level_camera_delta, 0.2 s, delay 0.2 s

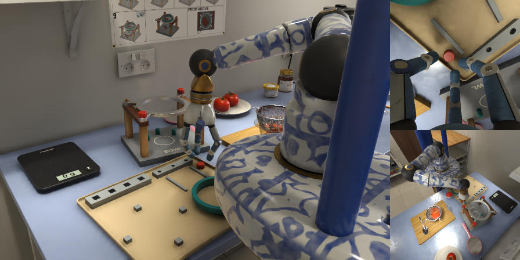R 13 477 892, -5 100 -8, -86 0 51, 30, tips 0 -39 147, 13 7 147, -13 8 147. Base. Camera 526, 1 42 91, 100 -1 0

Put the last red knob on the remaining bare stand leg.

R500511499500500500499t500499500i499499500m501500500 B500500500
